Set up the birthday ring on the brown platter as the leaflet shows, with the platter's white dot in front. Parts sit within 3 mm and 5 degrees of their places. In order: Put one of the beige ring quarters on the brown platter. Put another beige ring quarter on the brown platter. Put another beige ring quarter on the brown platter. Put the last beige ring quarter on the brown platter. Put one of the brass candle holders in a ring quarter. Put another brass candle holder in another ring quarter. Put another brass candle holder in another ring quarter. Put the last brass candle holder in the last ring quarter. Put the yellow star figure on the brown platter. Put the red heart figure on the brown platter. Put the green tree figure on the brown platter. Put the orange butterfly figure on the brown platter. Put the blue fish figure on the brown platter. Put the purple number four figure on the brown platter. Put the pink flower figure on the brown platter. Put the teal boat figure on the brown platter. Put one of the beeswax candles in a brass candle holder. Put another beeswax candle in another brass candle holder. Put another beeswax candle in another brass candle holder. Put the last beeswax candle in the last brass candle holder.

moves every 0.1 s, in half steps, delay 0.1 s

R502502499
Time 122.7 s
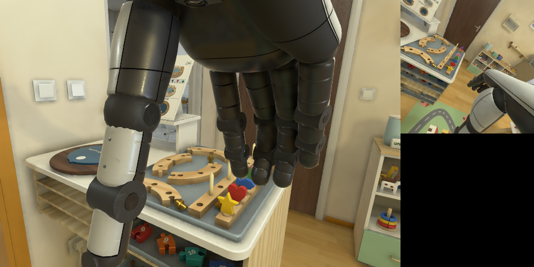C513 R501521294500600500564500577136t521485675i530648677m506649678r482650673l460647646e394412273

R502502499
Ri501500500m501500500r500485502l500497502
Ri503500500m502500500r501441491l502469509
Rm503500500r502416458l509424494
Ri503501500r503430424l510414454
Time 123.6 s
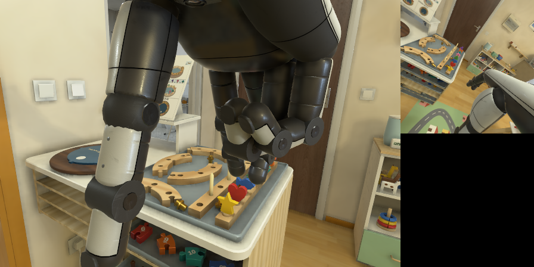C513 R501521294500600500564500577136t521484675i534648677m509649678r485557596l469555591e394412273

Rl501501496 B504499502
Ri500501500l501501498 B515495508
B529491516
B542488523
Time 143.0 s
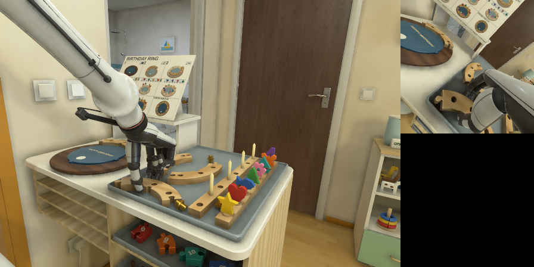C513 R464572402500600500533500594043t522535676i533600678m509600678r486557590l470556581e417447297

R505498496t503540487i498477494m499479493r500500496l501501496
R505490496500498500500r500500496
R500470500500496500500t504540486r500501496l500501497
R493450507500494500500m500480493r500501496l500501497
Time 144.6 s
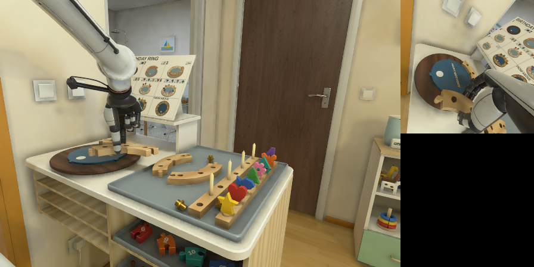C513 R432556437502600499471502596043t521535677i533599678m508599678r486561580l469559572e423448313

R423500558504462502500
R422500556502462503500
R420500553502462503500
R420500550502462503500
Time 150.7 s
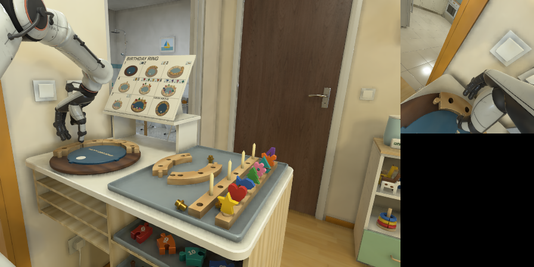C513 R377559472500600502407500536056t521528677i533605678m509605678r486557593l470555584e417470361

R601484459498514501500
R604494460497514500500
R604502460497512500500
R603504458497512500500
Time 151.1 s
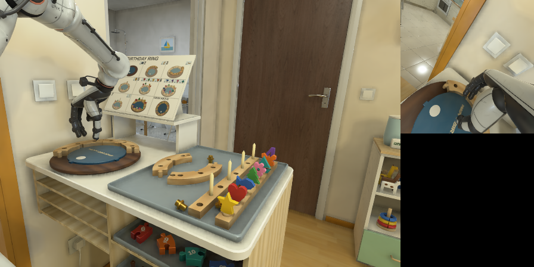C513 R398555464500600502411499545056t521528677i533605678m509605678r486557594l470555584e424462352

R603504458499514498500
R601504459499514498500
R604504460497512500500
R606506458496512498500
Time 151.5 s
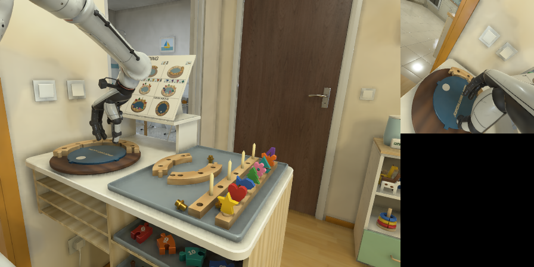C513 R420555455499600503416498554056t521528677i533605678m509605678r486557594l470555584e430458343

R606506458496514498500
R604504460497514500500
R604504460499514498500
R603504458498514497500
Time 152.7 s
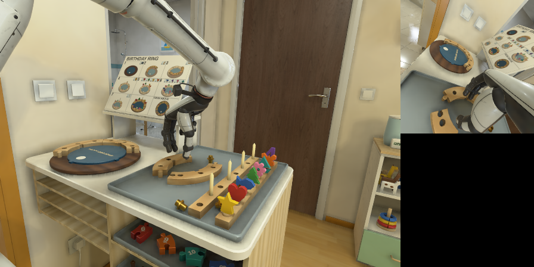C513 R487557429499600501437499577056t521528677i533605678m509605678r486557594l470555584e449458333

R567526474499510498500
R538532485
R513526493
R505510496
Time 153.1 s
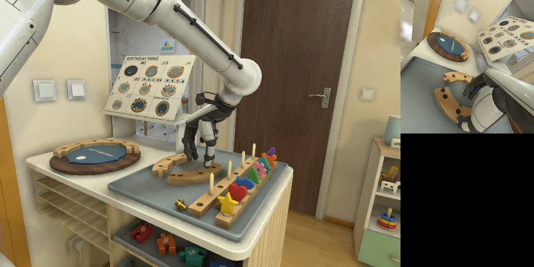C513 R503563424499600501442499581056t521528677i533605678m509605678r486557594l470555584e457462334

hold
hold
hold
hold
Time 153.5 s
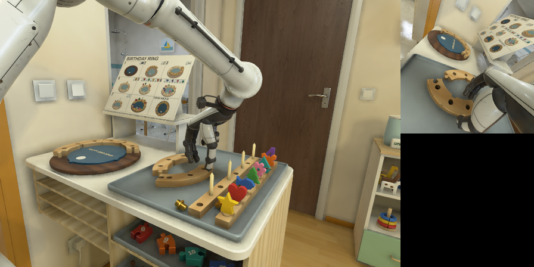C513 R503563424500600501442500581056t521528677i533605678m509605678r486557594l470555584e457462334

hold
R481506484
R463512470500498500500
R462518468
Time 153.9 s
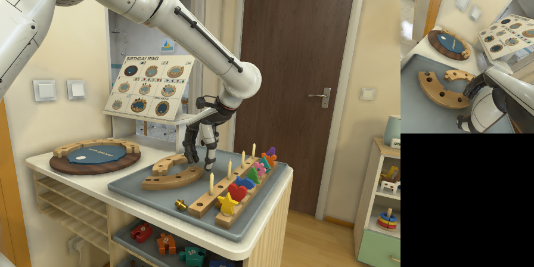C513 R501564423500600500442500581056t521528677i533605678m509605678r486557594l470555584e456461333

R475526476500498500500
R488536487
R496536495
R501532494
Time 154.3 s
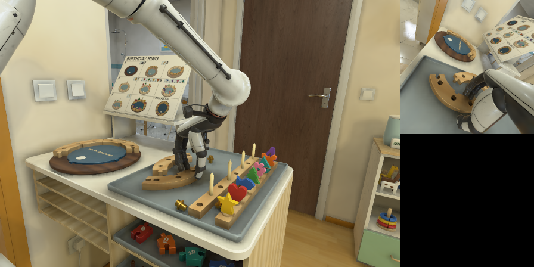C513 R495568418500600502441499581055t521528677i533605678m509603676r486557594l470555584e452458331

Rm500503503
Rm500504504
Rm500505505
R503522493m500506505
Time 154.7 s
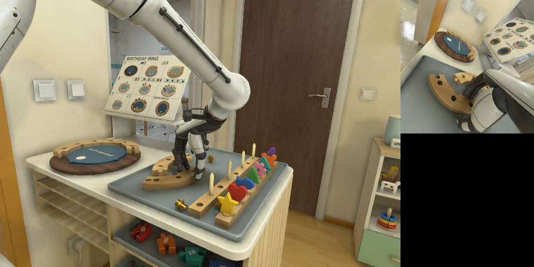C513 R495569419500600503441497581055t521528677i533605678m509602675r486557594l470555584e453459331

R504506495
R501490494m500507506
R491486491
R479488485494498499500m500505502
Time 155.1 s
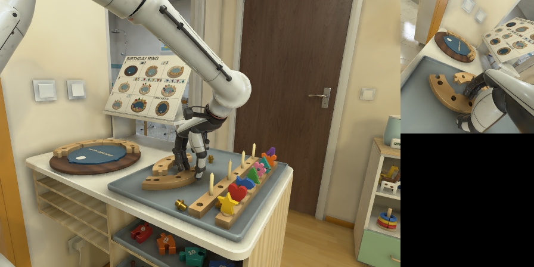C513 R495568418500600502441498581056t521528677i533605678m509605679r486557594l470555584e452458330

R472498478494498499500m500498498
R467510475493500500500m500496497
R472522478
R481530484
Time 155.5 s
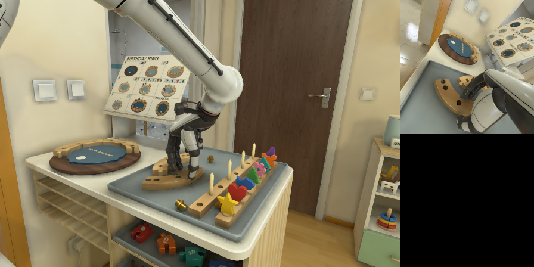C513 R489567414500600498440502580057t521528677i533605678m509607679r486557594l470555584e448456327

R493534490
R498534494
R500520497
R502514496499498498500
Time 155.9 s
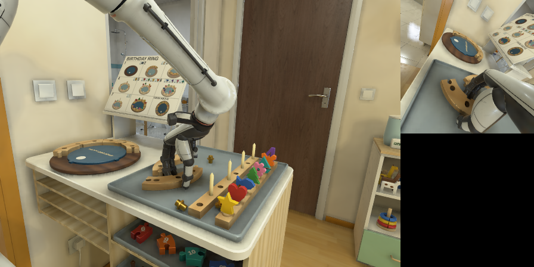C513 R486573412500600498440502580056t521528677i533604678m509605678r486557594l470555584e448456328

Ri501501500m500501500
hold
hold
R502508496499500498500
R500504497500500497500i500501500m500502501
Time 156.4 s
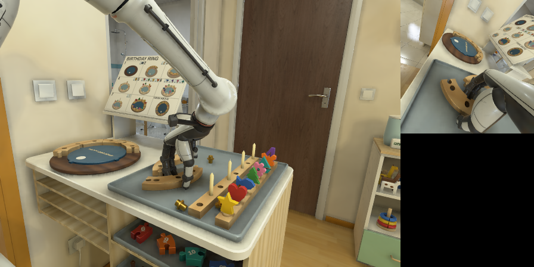C513 R486573412499600498440501580056t521528677i534605678m509605677r486557594l470555584e448456328

R500504497i500501500
hold
hold
R502498499
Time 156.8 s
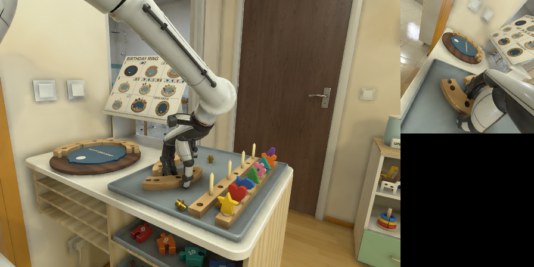C513 R486573412500600499440501580056t521528677i534605678m509605678r486557594l470555584e448456328

R500494500502498499500
hold
Rm500499500
hold
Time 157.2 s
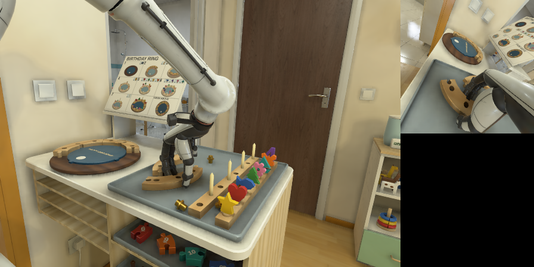C513 R486572413501600499439501579057t521528677i534605678m509606678r486557594l470555584e447455327

hold
Rt500506500i500495500m500494500
Rt500512500i500489500m500489500
Rt500506500i500493501m500498500
Rt501509498i499498499m500497498r500500499l500501499
Rt502525493i498492497m499490495r500500496l500501497
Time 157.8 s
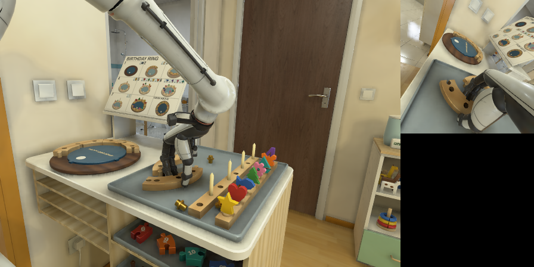C513 R486572413501600499439501579047t521532677i534600679m509601679r486557594l470555584e447455327

Rt504539487i498483495m499482493l501501496
R500496497i498481495m499481493r500500496l501501496
R500488497t503539487i498478495m499478493r500500496l501501496
R494474502r500501496
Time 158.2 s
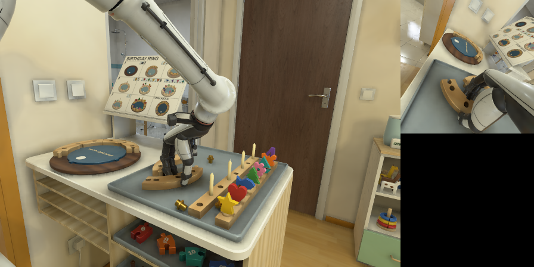C513 R486572412501600499439501579044t522536676i533601678m509600677r486557589l470557580e447455327

R481460511500496500500r500501496l500501497
R457452526500490500500m499479493r500501496l500501497
R432458539500486500500
R415468549500484503500r500501496l500501497
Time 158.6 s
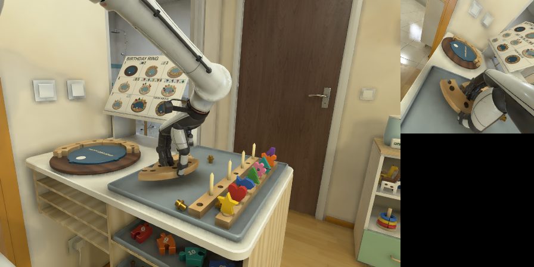C513 R481564416501600500437501577043t521535676i533600678m509600678r486558585l470558576e443454326

R411478552501482502500
R410484553501480502500
R408488554501480502500r499502498l500501499
R408490554501482502500
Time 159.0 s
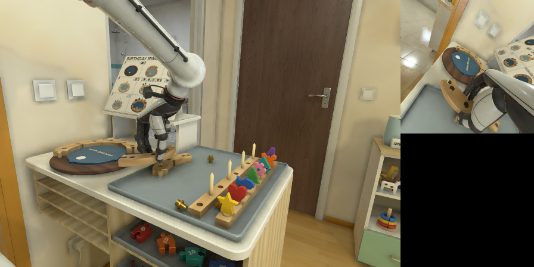C513 R460558429501600499425502566043t521535676i533600678m508600678r486559581l469559573e437454331

R410492553502482503500
R415498549502482503500
R416504548502482503500
R437514536504488502500
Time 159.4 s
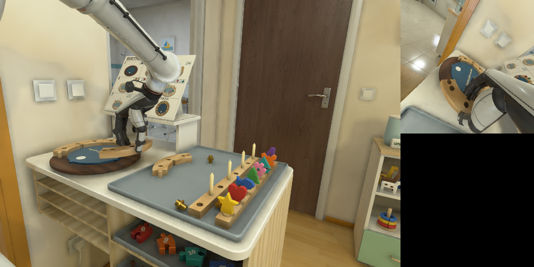C513 R440557441501600498417502555043t521535676i533600678m508600678r485560580l469560572e434456338

R465526520504494502500
R490526507
R500512500501500502500
R500502497
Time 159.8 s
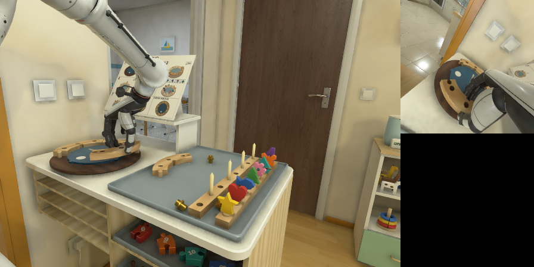C513 R433562445501600499414501551043t521535676i533600678m508600678r485560580l469560572e434458341

hold
hold
R500500497503498500500
R498500497
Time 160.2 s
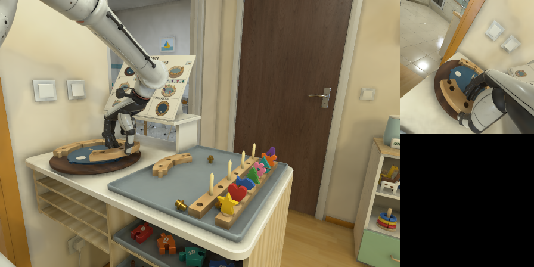C513 R432562445501600500414501551043t521535676i533600678m508600678r485560580l469560572e434458341

R496500495502500499500
R496504495502500499500
R499508496
R500510497
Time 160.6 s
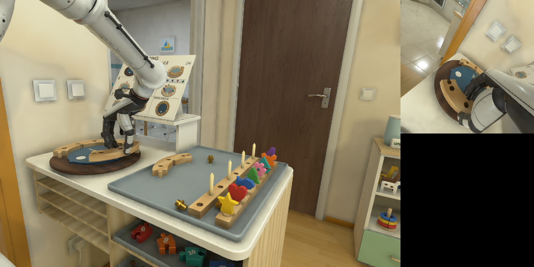C513 R431562445501600501414501551043t521535676i533600678m508600678r485560580l469560572e433457341

R500510497
R500510497
R502510496
R502510496
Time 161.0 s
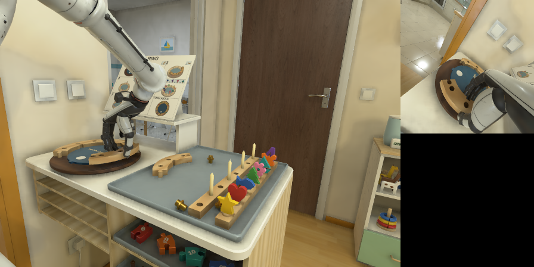C513 R431564445501600501414501551043t521535676i533600678m508600678r485560580l469560572e433458342

R500510497
R500510497t502539487m500480493r500501499
R500510497
R500510497
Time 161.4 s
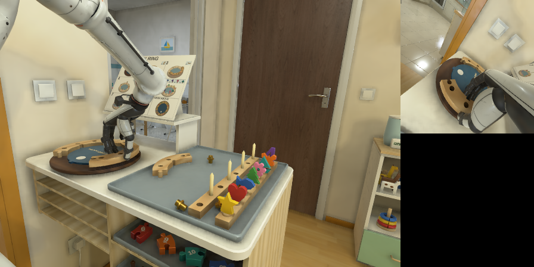C513 R431567445501600501414501551043t521535676i533600678m509600678r485561580l469560572e434458342

R500506497
R500504497
hold
hold
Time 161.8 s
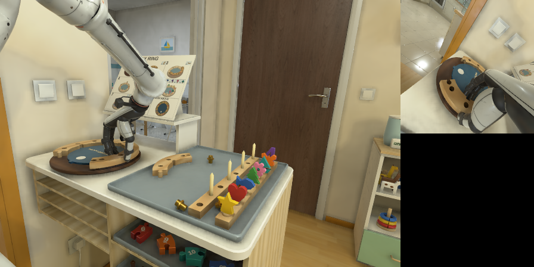C513 R432568445501600501414500551043t521535676i534600678m509600678r486561579l469560572e434458343

R500500497
hold
hold
hold
R500500497
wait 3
Rt502529492i499486497m499486496
Rt500508498i500496499m500496499
Rt500499500i500501500m500501500
Rt500499500i500501500m500501500
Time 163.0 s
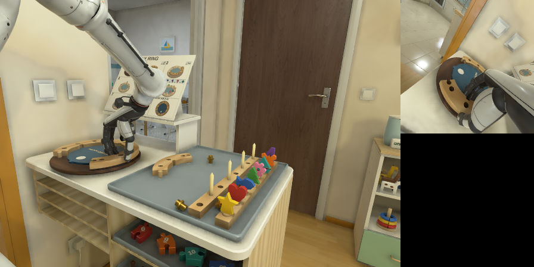C513 R432568445501600501414500551046t521533676i534601678m509601678r486561579l469560572e434458343

Rt500499500i500502500m500502500
Rt500499500i500502500m500502500r501500500l499500500
Rt500494500i500506500m500505500r501499502l500499502
Ri500504500m500503500r501498506l500497504
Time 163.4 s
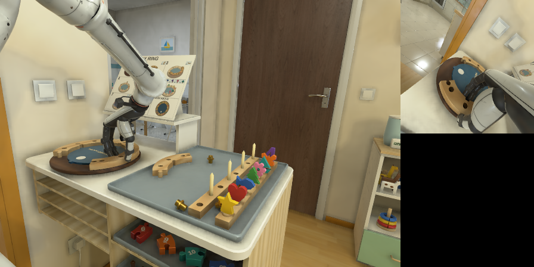C513 R432568445501600501414500551050t521531677i534603678m510603678r486561579l468560572e434458343

Rt501496500i500501500r499498505l502497508
Rt501500500r499498509l501499504
R500496497l502497505
R500480497t500501500r500499507l501498504
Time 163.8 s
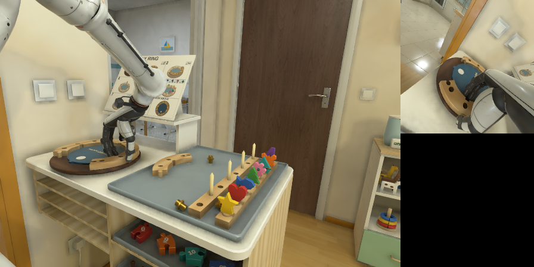C513 R432568445501600501414500551057t521527677i534605678m510606678r486558589l469556579e434458342

R502464499r500500503
R506462498500508500500r500500503l500500502
R512470496500516500500l500501502
R518478497501526502500
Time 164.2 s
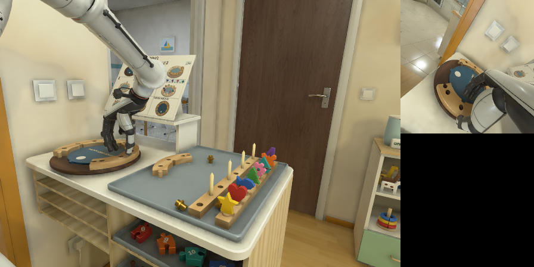C513 R433560445501600501417501556057t521528677i534605678m510606678r486557594l470555584e433456339

R522484499501534502500
R523488498501536502500
R523490498503536500500
R523492498503536500500
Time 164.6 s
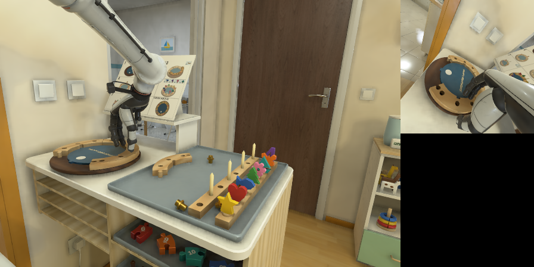C513 R437557445500600501435499576057t521528677i534605678m510606678r486557594l469556585e431453332

R523494498503536500500
R523496498503538500500
R522496496503538500500
R523498498504536499500
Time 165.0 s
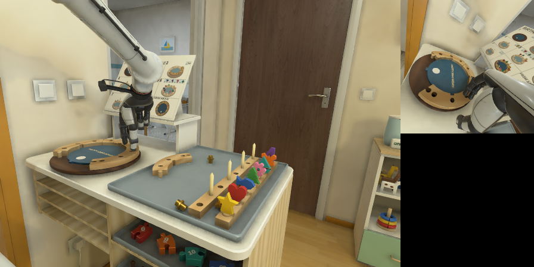C513 R442556446499600502456498590057t521528677i534605678m510606678r486557594l469556585e430451328

R523498498504536499500
R523498498504538499500
R522500496503536498500
R523500498502536499500
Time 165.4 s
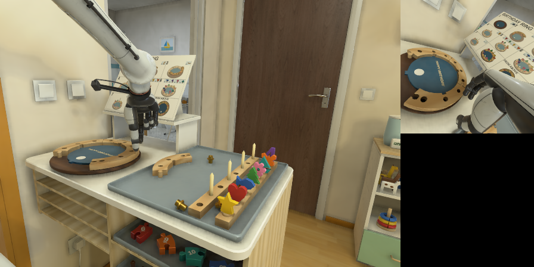C513 R447555446500600505484495599057t521528677i534605678m510606678r486557594l469556585e427450322

R522500499503536500500
R520500498503534498500
R520502498502534496500
R522502499503532498500
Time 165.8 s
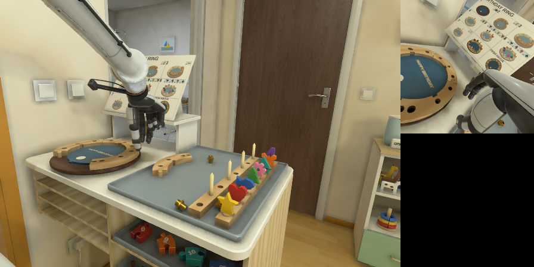C513 R452555446501600506515494599057t521528677i534605678m510606678r486557594l469556585e425449318

R519502499502528499500
R518502497502526499500
R520502498500528497500
R520502498500528497500
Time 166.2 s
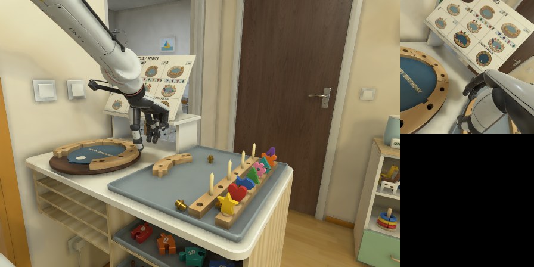C513 R455555446502600507533492594057t521528677i534605678m510606678r486557594l469556585e424448318

R522502499502530496500
R523500501503534498500
R524500500502536499500
R524500500500538497500
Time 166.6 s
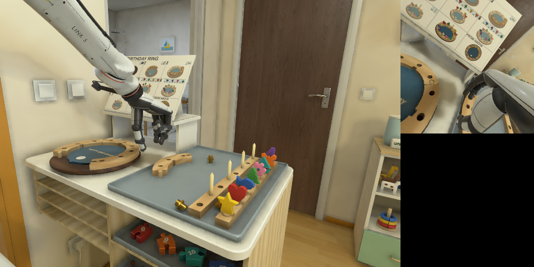C513 R460556447504600508555491583056t521528677i534605678m510606678r486557594l469556585e424449319

R524502500501538494500
R524502502501536494500
R523502501500536497500
R523504501500538497500
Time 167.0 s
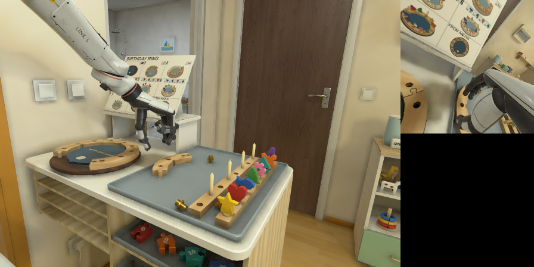C513 R465556447508599507576489564056t521528677i534605678m510606678r486557594l469556585e423450323

R524504500500538497500
R523504501499536496500
R523504501499536496500
R522506499500534497500
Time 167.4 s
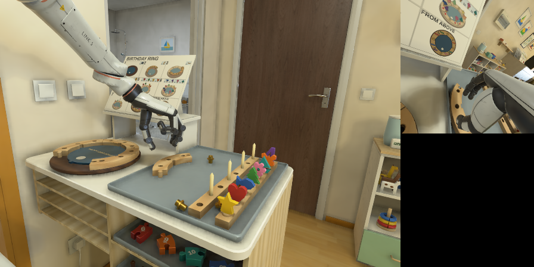C513 R470556447511599505591487540056t521528677i534605678m510606678r486557594l469556585e424452331

R522506499500534497500
R521506502499534496500
R521506502498534497500
R522508499499534498500
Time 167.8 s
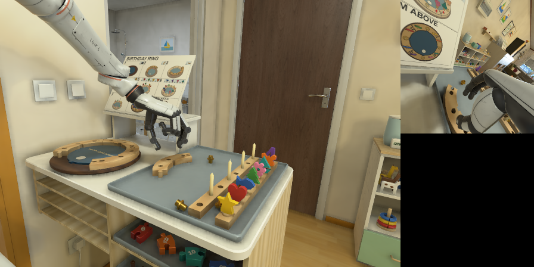C513 R475557448514599503598485514056t521528677i534605678m510606678r486557594l469556585e424456339

R522508499500534497500
R522510499500534497500
R521512502499532498500
R521514502498532497500
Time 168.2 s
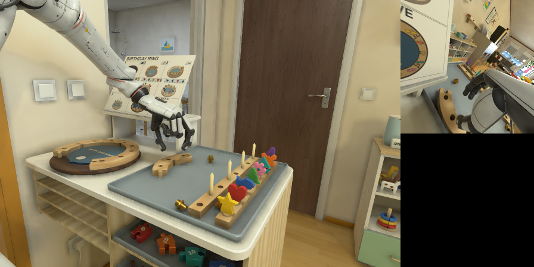C513 R480559448516599498598484485056t521528677i534605678m510606678r486557594l469556585e426463352

R514520499499524498500
R510524497499514498500
R508516497
R503508498500502500500
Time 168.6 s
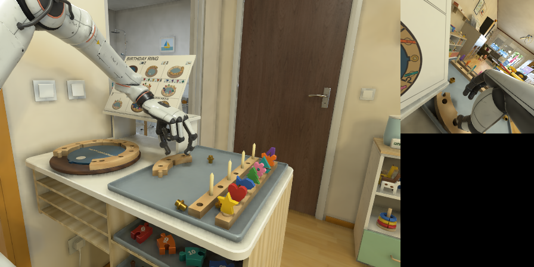C513 R482563448517598495595483473056t521528677i534605678m510606678r486557594l469556585e427467357

hold
hold
R502512499
R504526499500498500500
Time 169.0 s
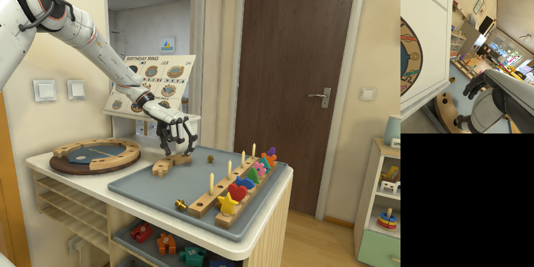C513 R482563448517598495595483473056t521528677i534605678m510606678r486557594l469556585e427468358

R503528498
R502520496
R511510492
R521506485
